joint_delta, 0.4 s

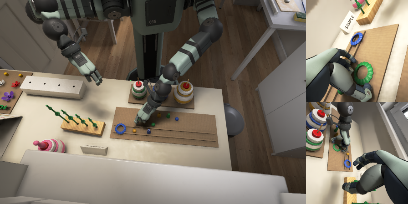R joints 153 89 62 122 81 -17 -81, 391 -348 959, 1 1 -100, 86 51 1, 45, tips 12 11 105, 20 68 105, 5 68 105, -8 34 55. L joints 96 -10 63 63 30 -6 -56, 522 -187 767, -10 -9 -99, -61 79 0, 40, tips 13 -4 97, 13 -75 98, 5 -36 62, -8 -34 55. Torso joints 619. Base. Camera 817 -226 1478, -45 14 -88, 25 97 2

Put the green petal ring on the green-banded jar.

R500499500499500499500501t500500500i500500500m500501500r500500500 L489496491493490503497492t500495494i500506494m500500500r500500500 B500500500
